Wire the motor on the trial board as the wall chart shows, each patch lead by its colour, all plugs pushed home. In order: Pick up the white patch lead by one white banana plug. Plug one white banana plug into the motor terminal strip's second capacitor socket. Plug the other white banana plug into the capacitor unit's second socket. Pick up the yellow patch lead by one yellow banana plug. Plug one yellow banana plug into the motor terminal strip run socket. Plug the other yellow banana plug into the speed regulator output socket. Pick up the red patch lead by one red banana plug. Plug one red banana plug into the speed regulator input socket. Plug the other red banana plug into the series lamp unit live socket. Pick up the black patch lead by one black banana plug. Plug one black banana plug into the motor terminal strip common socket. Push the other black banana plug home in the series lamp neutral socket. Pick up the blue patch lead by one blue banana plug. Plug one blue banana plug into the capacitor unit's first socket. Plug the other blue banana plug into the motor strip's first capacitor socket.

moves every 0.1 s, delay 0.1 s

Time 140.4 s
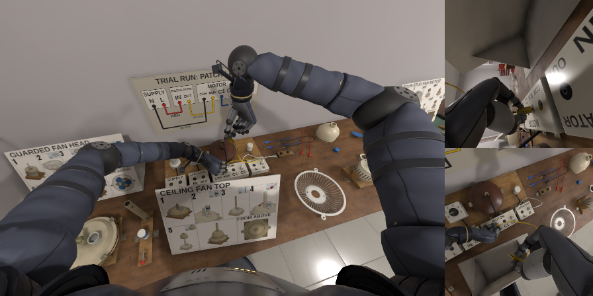C550 R503592337457579455563561547000t515538624i516560625m506545563r489543556l478542551e580549312 L500662348567565536444511582000t514463623i516442626m506455563r490457556l478459551e415584307 E500550

L501507503498499500500
L503507502
L503507500t506469484i510543473
L503508498499500500500
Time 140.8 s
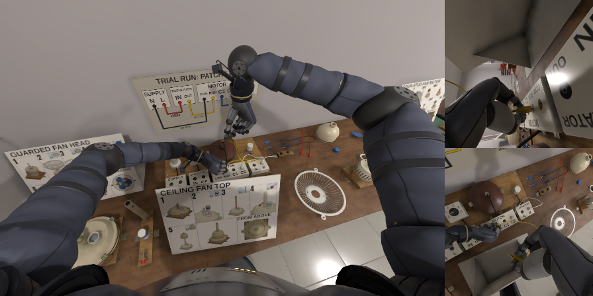C550 R503592337457579456563561547000t515538624i516560625m506545563r489543556l478542551e580549312 L501662349567565535444513582000t515462623i516441627m506455563r490457556l478459551e416585308 E500550

L502508497i510544472
L501507497
L499507498
L498507500
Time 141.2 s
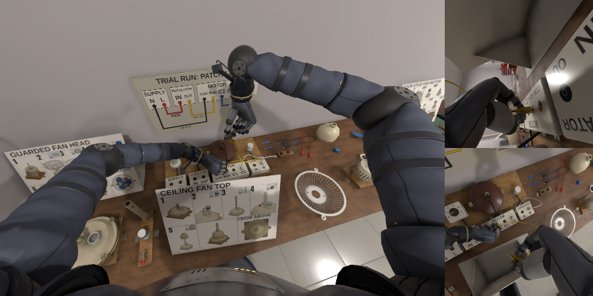C550 R503592337457579455563561547000t515538624i516560625m506545563r489543556l478542551e580549312 L501662348568565535444514582000t514462623i516442626m506455563r490457556l478459551e415585307 E500550

R501500501 L499508501
R500500501t501517494 L500508501
L500508501
Lt508470485
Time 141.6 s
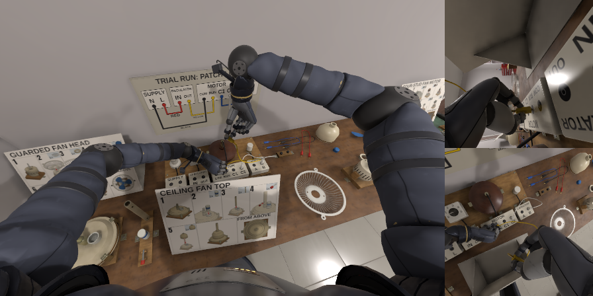C550 R503592337457579455563561547000t515538624i516559625m506545563r489543556l478542551e580549312 L501662348568564535444514582000t514462623i516442626m506455563r490457556l478459551e416585307 E500550

hold
hold
hold
L499508500
L498508500
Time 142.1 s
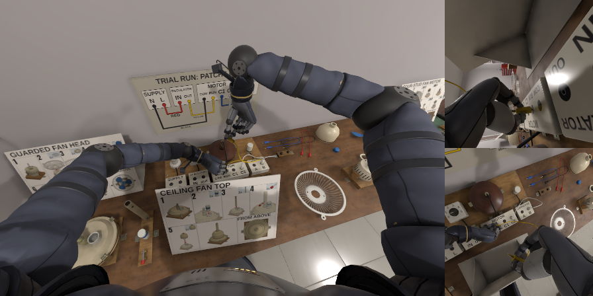C550 R503592337457579456563561547000t514538624i516559625m506545563r489543556l478542551e580549312 L501662348568564535445514582000t514462623i516442626m506455563r490457556l478459551e416585307 E500550

L498508501
L498508503
R500501502 L499508503
L501508503
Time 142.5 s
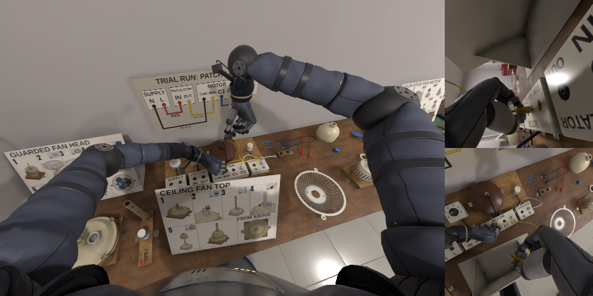C550 R503592337457579455563561547000t514538624i516559625m506545563r489543556l478542551e579549312 L500663349568564535445514582000t514462623i516441626m506455563r490457556l478459551e416585307 E500550

L503506502
L503506500
L503507498499500500500
L502507497i510545471
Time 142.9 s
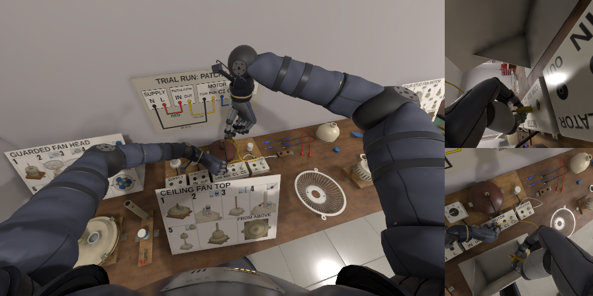C550 R503592337457579456563561547000t514538624i516559625m506545563r489543556l478542551e580549312 L501663349568565535444514582000t515462623i516442626m506455563r490457556l478459551e417586307 E500550

L502507497
L500508497
Rt503517494 L499507498
L499507500
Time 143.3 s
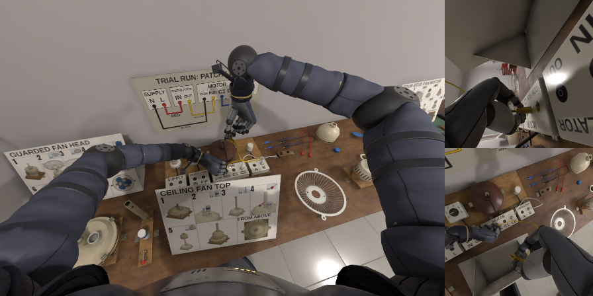C550 R503592337457579455563561547000t514538624i516559625m506545563r489543556l478542551e580549312 L501663348568564535444515582000t514462623i516442626m506455563r490457556l478459551e416586307 E500550

R501500501 L500508501498500501500
hold
L500508501499500500500t508471486i511545471
R500501502
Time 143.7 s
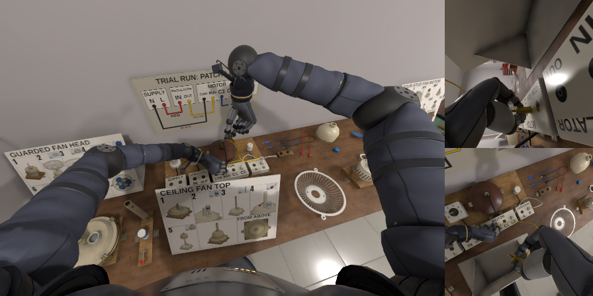C550 R503592337457579455563561547000t515538624i516559625m506545563r489543556l478542551e580549312 L501663348568565534444516581000t514462623i516442626m506455563r490457556l478459551e417586307 E500550

hold
hold
L500501501500500500500
hold
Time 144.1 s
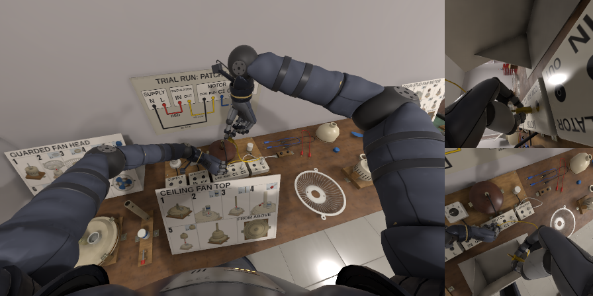C550 R503592337457579456563561547000t515538624i516559625m506545563r489543556l478542551e580549312 L501663348569564534445517582000t514462623i516442626m506455563r490457556l478459551e417587307 E500550

hold
hold
L500500500
hold
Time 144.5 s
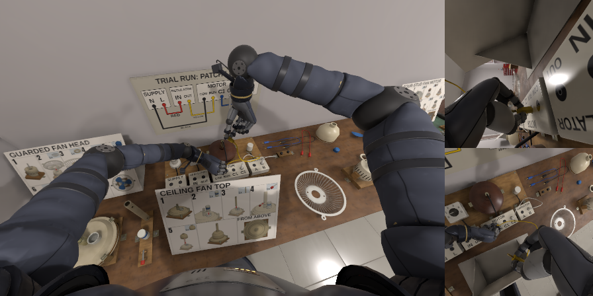C550 R503592337457579455563561547000t515538624i516559625m506545563r489543556l478542551e580549312 L501663348569564534445517582000t515463623i516442626m506455563r490457556l478459551e416586306 E500550

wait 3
L500500500
hold
Lt505470486i511545470
hold
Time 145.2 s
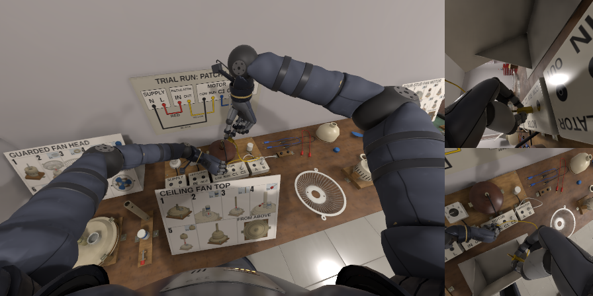C550 R503592337457579455563561547000t515538624i516559625m506545563r489543556l478542551e579548311 L500663348569564534445517582000t516463623i516442626m506455563r490457556l478459551e416586306 E500550

Lt503480492i507532484
Lt501495499i501508498
Lt500501500i500498500
Lt500502500i499497500
Lt501503499i500497499
Lt500505500i499495499m500500501r500501501l500500501
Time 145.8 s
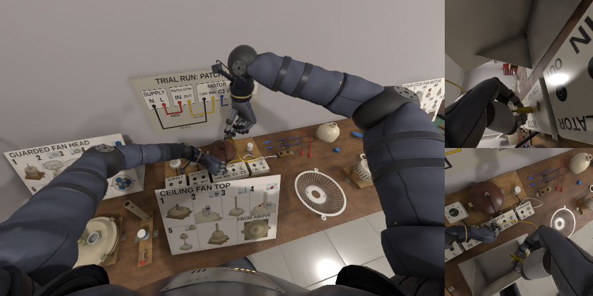C550 R503592337457579455563561547000t515538624i516559625m506545563r489543556l478542551e580548311 L500663348569564534445517582003t515465623i515439627m506455562r490457556l478459551e416586306 E500550

Lt500509501i500491499m500501505r500502504l500501503
Lt499506501i499493499m500501504
Li500497500m500501507r500501506l501502506
Lt500501500i500501500m500500505r500501505l500500503
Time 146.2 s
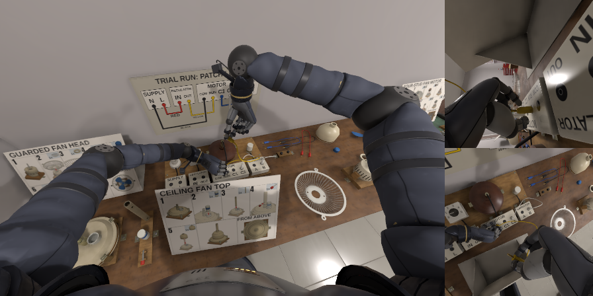C550 R503592337457579455563561547000t515538624i516559625m506545563r489543556l478542551e579549312 L500663348569564534445517582014t515472624i515432625m506456566r490459559l478459553e416586306 E500550

L499499498r500501504l500500503
L493498494501502502500m500499503r500500502l500500502
L487494490502504503500m500500502r500500502
L483481487503506502500m500500502
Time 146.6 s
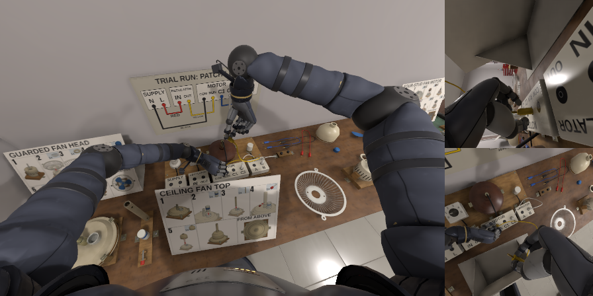C550 R503592337457579455563561547000t515538624i516559625m506545563r489543556l478542551e579549311 L499663347568565533445515582014t515473624i515432625m507456571r490460564l478460558e414585306 E500550

L481470485503508501500m500500502l501500501
L480461484504511500500
L480458483505513500500
L480456484506514500500
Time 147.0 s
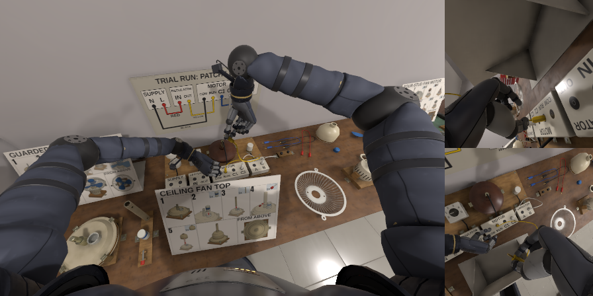C550 R503592337457579455563561547000t515538624i516559625m506545563r489543556l478542551e580549311 L491651340571564529455510589014t515473624i515432625m507456574r490460566l479460559e403574305 E500550

L480455484506514500500e479465493
L481455483507514500500e480465491
Rt504517494 L482454483508514499500e481467489
L482454483508514499500
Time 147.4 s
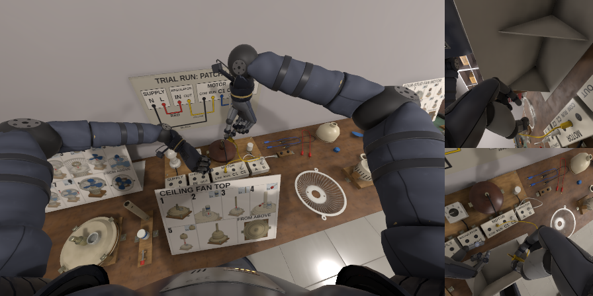C550 R503592337457579455563561547000t515538624i516559625m506545563r489543556l478542551e579548311 L483630333576562520474500597014t515473624i515432625m507456574r490460566l479460559e393558301 E500550

L482455482510514500500
L483455481512513501500
L485454481513512502500
L487453480516511503500
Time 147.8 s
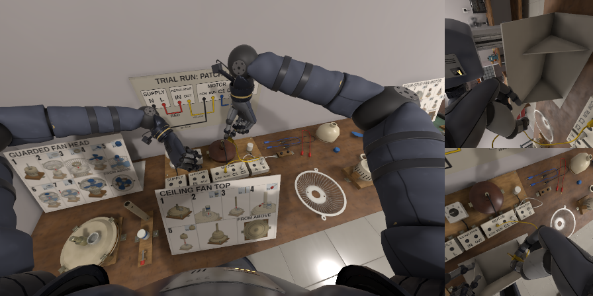C550 R503592337457579455563561547000t516537624i516559625m506545563r489543556l478542551e579548311 L475611325579559515494484599014t515473624i515432625m507456574r490460566l479460559e384546294 E500550

L491454480519509505500
L498459481521505507500e489468475
L505466483522502510500
L512474487522499513500
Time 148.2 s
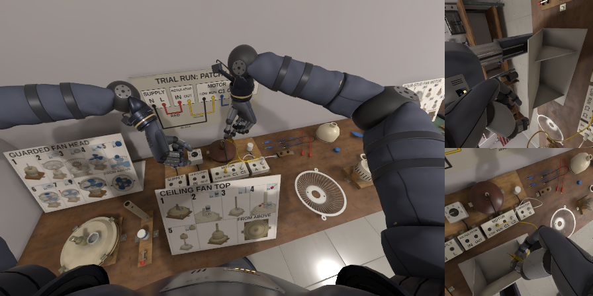C550 R503592337457579455563561547000t516537624i516559625m506545563r489543556l478542551e580548311 L471592317577560522508457590014t515473624i515432625m507456574r490460566l479460559e377533282 E500550

L518481491521496514500
L523488495519494515500
L527493497518492516500
Rt502518494 L530497499517491517500
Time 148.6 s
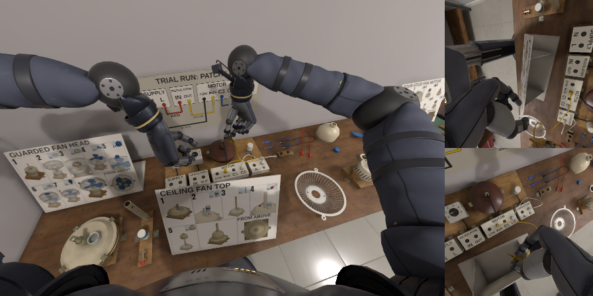C550 R503592337457579455563561547000t516537624i516559625m506545563r489543556l478542551e580549312 L477583313562564545516433573014t515473624i515432625m507456574r490460566l479460559e384516280 E500550

L532501502516491518500
L534504505515490518500
L534506507515490518500e592468506
L533509509513490518500e584490512
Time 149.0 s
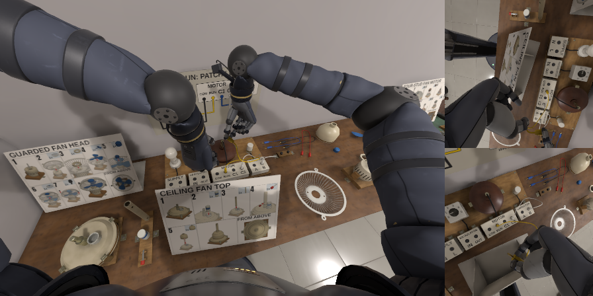C550 R503592337457579455563561547000t516538625i516559625m506545563r489543556l478542551e579549312 L490583315537563568526422557014t515473624i515432625m507456574r490460566l479460559e416494285 E500550

L530511511511491516500e571508517
L524512513509494513500e553516517
L516511514507496509500e535519517
L508511515e514520518
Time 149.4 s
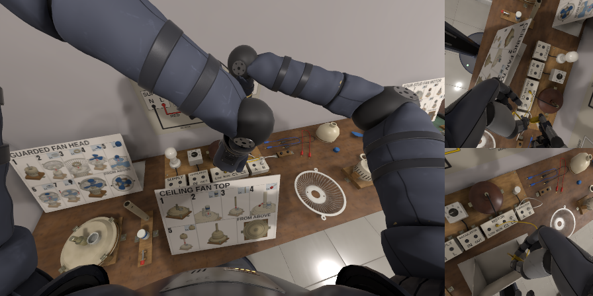C550 R503592337457579455563561547000t516538625i516559625m506545563r489543556l478542551e579548311 L502587320512556582539421548014t515473624i515432625m507456574r490460566l479460559e447494290 E500550

L503510515e499521519
L500510515e493522519
L501510515e494522518
Rt501517493 L502509514e496518514
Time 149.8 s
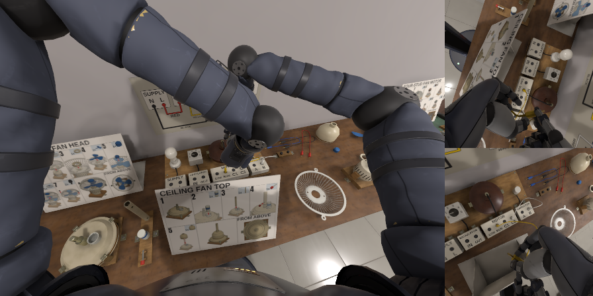C550 R503592337457579455563561547000t516538625i516559625m506545563r489543556l478542551e579549312 L505592327509554584541421546014t515473624i515432625m507456574r490460566l479460559e450504299 E500550

L501506510e497513509
L500503504e498507504
hold
hold
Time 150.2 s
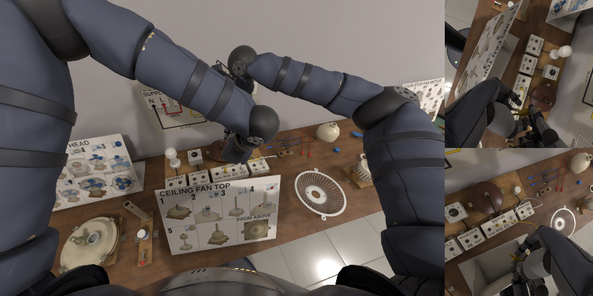C550 R503592337457579455563561547000t515538624i516559625m506545563r489543556l478542551e579549311 L505595332509554584541421546014t515473624i515432625m507456574r490460566l479460559e448509303 E500550

hold
L500498500500501500500
L499496501
L498495501499502500500
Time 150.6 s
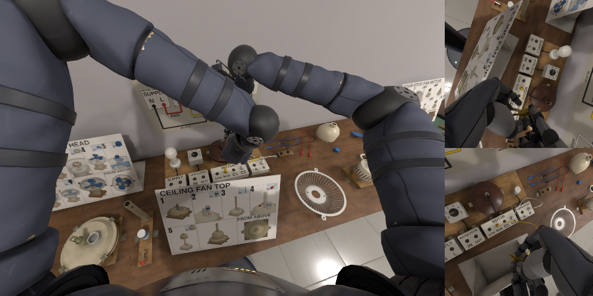C550 R503592337457579455563561547000t515538624i516559625m506545563r489543556l478542551e579548311 L505594332510554584541421546014t515473624i515432625m507456574r490460566l479460559e448509303 E500550

L498496501499502500500
L499497500
hold
hold
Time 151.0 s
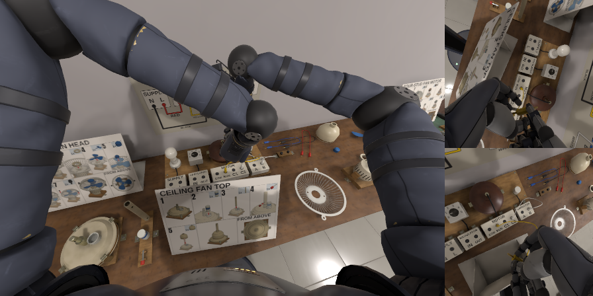C550 R503592337457579455563561547000t515538624i516559625m506545563r489543556l478542551e580548312 L505593332511554583542422545014t515473624i515432625m507456574r490460566l479460559e446509303 E500550

Lt500497500i500504500
Li500505500
Lt500497500i500505500
Lt500497500i501505500
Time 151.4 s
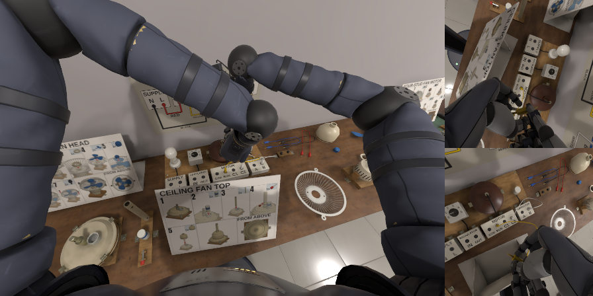C550 R503592337457579455563561547000t515538624i516559625m506545563r489543556l478542551e579548311 L504593332511554583542422545011t515471624i515435625m507456574r490460566l479460559e446508303 E500550

Li501505500
L500500500t500497500i501505500
Lt499497500i500505500
Li500501500
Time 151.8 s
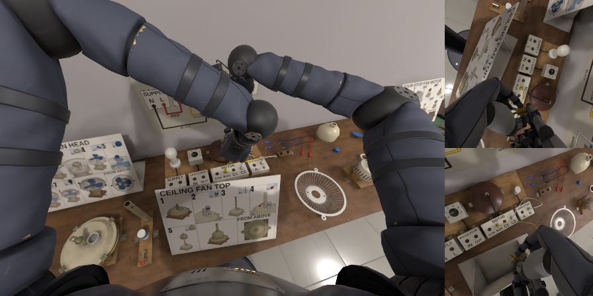C550 R503592337457579455563561547000t515538624i516559625m506545563r489543556l478542551e579548311 L505593332511554583542422545005t516468624i516441626m507456574r490460566l479460559e446508303 E500550

Lt500497500
Li501506498
Lt501491498i502513496m500500497r500500498l500500498
Lt502486495i503519493r500500497
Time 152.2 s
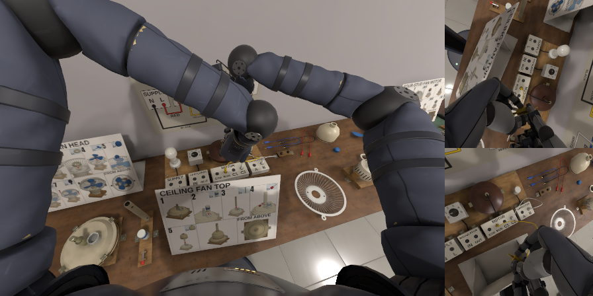C550 R503592337457579455563561547000t515538624i516559625m506545563r489543556l478542551e579548311 L504593332511554583542422545003t515466624i516441626m507456574r490460566l479460559e446508303 E500550

Lt502484494m500500497l500500497
Lt502484494i503518493m500500497r500500497
Lm500500497r500500497l501499498
Lm500500497l501499498
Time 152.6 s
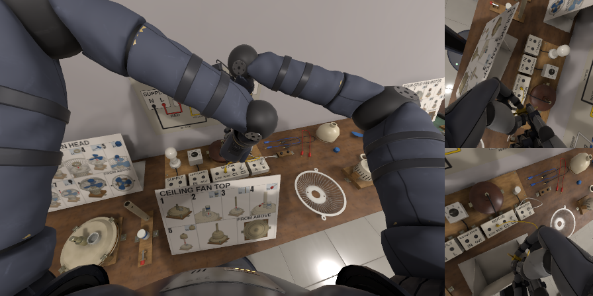C550 R503592337457579455563561547000t515538624i516559625m506545563r489543556l478542551e579548311 L504593332511554583542422545001t515465624i516443625m507456570r490460562l479460556e446508303 E500550

Lm500500497r500500497l500499498
hold
Lm500500497r500499497l500500498
Rt502513496i502487496
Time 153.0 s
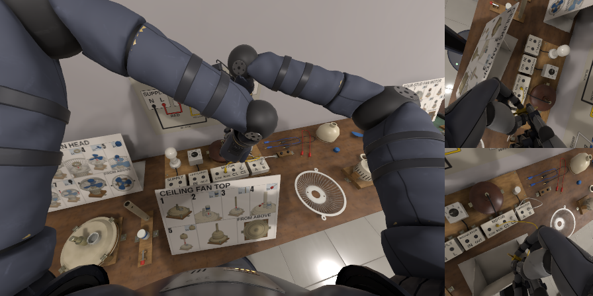C550 R503592337457579455563561547000t515538624i516559625m506545563r489543556l478542551e579548311 L504593332511554583542422546001t515466624i516444626m507456567r491460559l479459554e446509303 E500550

Rt501504499i501496499 Lm500500497l500499498
Rt500499500i500501500 Lm500499498r499499499
Rt500498500i500502500
Rt500497500i499503500
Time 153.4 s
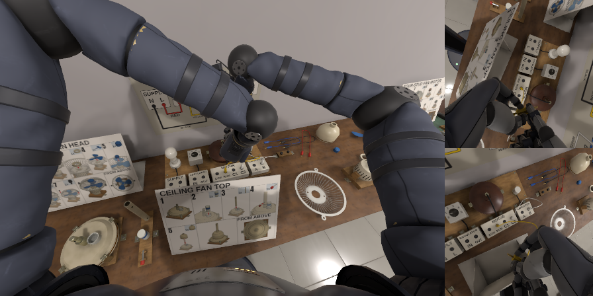C550 R503592337457579455563561547002t515536625i516560626m506545563r489543556l478542551e579548311 L504593332511554583542422546001t515465624i516443626m507455564r490459557l478458552e446509303 E500550

Rt500496500i499504500 Lm500500499r500499499
Rt500491500i499507500m500498503r500500503l501498502
Ri500504500m500499504r500499504l501497503
Rt500495500m500499508r500498507l501498505
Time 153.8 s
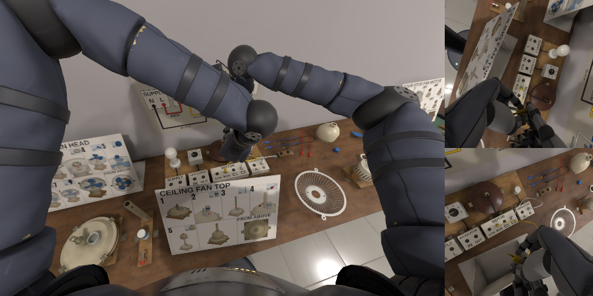C550 R503592337457579455563561547009t515531625i515565626m506544563r490542556l478541552e579548311 L505593332511554583542422545001t515466624i516444625m507455563r490458556l478458551e446508303 E500550

Rr500499504
R501499501m500500503r500500504l500500503
R503492506502499500500m500500502r500500502 L499501500499500499500
R506485514503498500500m500500502r500500502l500500502 L498502501497500497500
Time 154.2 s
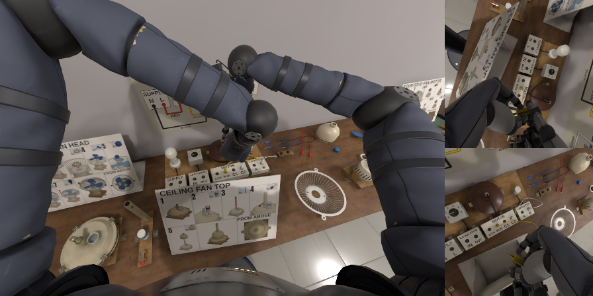C550 R503592337457579455563561547014t515526625i515568626m507543571r490541563l479539557e579548311 L504593332511554583542422545001t515466624i516444625m507455563r490458556l478458551e446508303 E500550

R506480524506495499500r500500502 L496504504495500495500
R504478533510493499500m500500502l501500502 L493507506494499494500
R503481542513490499500m500500502r500499501 L490512508492498492500
R503485548516487499500r500499501 L488516509490498489500
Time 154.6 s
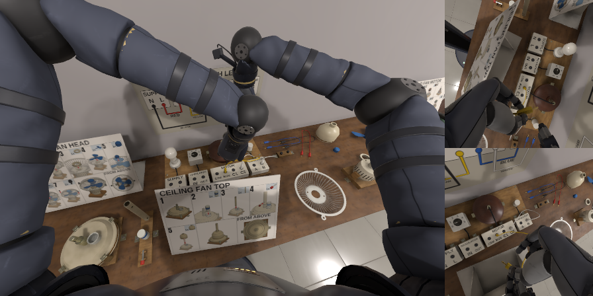C550 R506584347461583460560556557014t515526625i515568626m507543573r490541565l478539559e578544312 L503595333514559580537422551001t515466624i516444625m507455563r490458556l478458551e440511305 E500550

R505490550518485499500e495492500 L485519511488498488500
R508495549519484500500e501496499 L484521511487497487500
R513501546520483501500e511504497 L484523510487497486500
R519506541521483502500 L484525508487496485500
